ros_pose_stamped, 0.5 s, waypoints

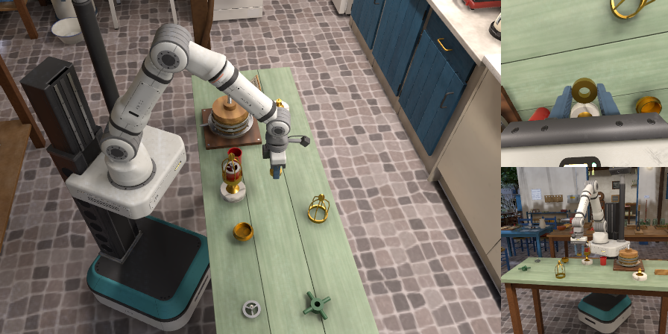R 525 162 131, 1 1 -100, 43 -90 0, 39. Base. Camera 786 -715 1239, -24 59 -77, 92 38 1
pose: {position: {x: 0.5253, y: 0.1623, z: 0.1311}, orientation: {x: -0.975, y: -0.221, z: -0.007, w: 0.002}}
gripper: {position: 0.0391}
base: {forward: 0.0000, left: 0.0000, turn_left: 0.000}

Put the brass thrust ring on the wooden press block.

pose: {position: {x: 0.4124, y: 0.2620, z: 0.2307}, orientation: {x: -0.986, y: -0.169, z: -0.002, w: 0.005}}
gripper: {position: 0.0000}
